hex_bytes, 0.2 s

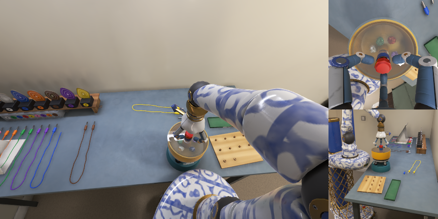R 106 535 275, 0 100 0, 95 0 31, 44, tips 0 -30 132, 27 14 133, -25 16 132. Base. Head 19 52. Camera 754, 0 79 61, 100 0 0

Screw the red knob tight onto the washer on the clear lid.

7FD7FF770800800800B038008008008008008007FD7F1801800800800800800
